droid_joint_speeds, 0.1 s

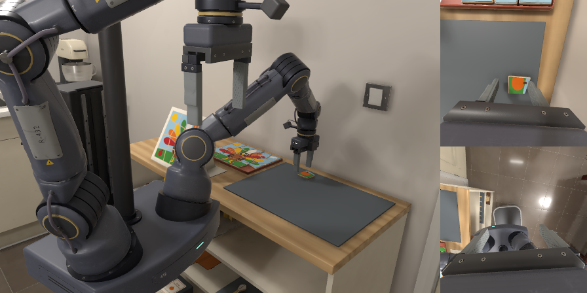R joints -24 11 16 67 -20 115 34, 355 -129 453, 0 0 -100, 0 -100 0, 110. L joints 29 40 -63 83 37 58 67, 228 657 46, -1 0 -100, 32 95 0, 62. Torso joints 535. Base. Camera 644 -571 587, -51 79 -35, 84 55 2

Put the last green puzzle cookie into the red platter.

[0.00, 0.00, 0.00, 0.00, 0.00, 0.00, 0.00, 0.00, -0.02, 0.10, 0.08, -0.06, 0.02, -0.08, -0.01, 0.43, 0.000, 0.000, 0.000, 0.00]
